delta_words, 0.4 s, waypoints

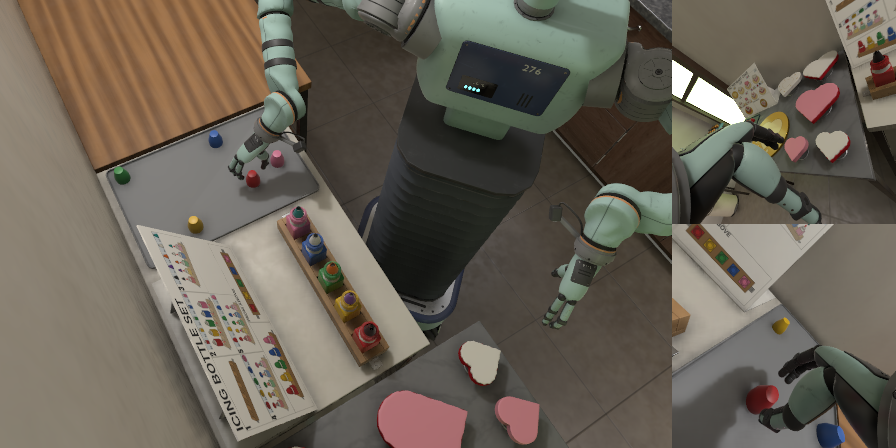R -132 1080 664, 0 100 0, -89 0 -46, 45, tips 12 10 104, 18 68 105, 4 68 105. L 459 892 298, 0 100 0, 31 0 95, 81, tips 13 10 103, 18 -89 104, 3 -90 105. Base. Camera 1137, 6 90 44, 100 -7 0

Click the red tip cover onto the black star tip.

R down 36 open 1t500500500i500500500m500501500 L right 0 B500500500
